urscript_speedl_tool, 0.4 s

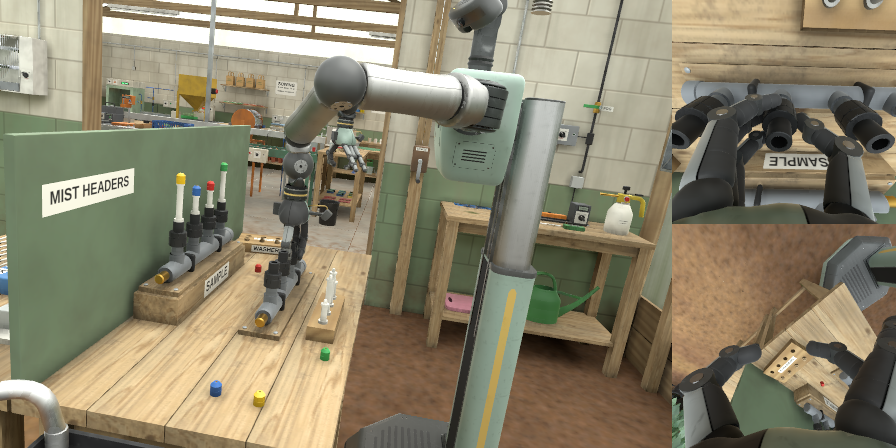R 38 200 1798, -1 100 0, 69 0 -72, 47, tips 0 -33 129, 23 103 129, 0 31 130, -23 103 129. L -75 371 1210, 1 100 0, -18 0 -98, 30, tips 0 20 143, 23 -12 144, 0 -28 147, -23 -13 144. Base. Camera 483, 3 22 97, 99 -12 0

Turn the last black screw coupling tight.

speedl(in_tool([0.000, 0.000, 0.000, 0.00, 0.00, 0.00]), a=5) # right
rq_move(160) # right
set_thumb([0.000, 0.000, 0.000]) # right
set_index([0.000, 0.000, 0.000]) # right
set_middle([0.000, 0.000, 0.000]) # right
set_ring([0.000, 0.000, 0.000]) # right
speedl(in_tool([-0.009, -0.003, 0.001, 0.00, 0.00, 1.94]), a=5) # left
rq_move(224) # left
set_thumb([0.000, 0.000, 0.000]) # left
set_index([0.000, 0.000, 0.000]) # left
set_middle([0.000, 0.000, 0.000]) # left
set_ring([0.000, 0.000, 0.000]) # left
set_base([0.000, 0.000, 0.000])
